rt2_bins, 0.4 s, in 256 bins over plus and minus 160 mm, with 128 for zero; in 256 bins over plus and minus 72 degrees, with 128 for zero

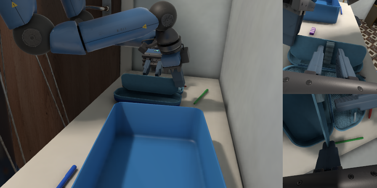R 567 -5 76, 30 32 -90, 12 92 37, 2. L 473 42 81, -12 -92 -37, -99 13 -1, 30. Base. Camera 506 -757 317, -7 93 -36, 99 9 4

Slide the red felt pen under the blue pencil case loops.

0 128 128 128 128 128 128 254 126 161 131 146 97 112 164 128 128 128
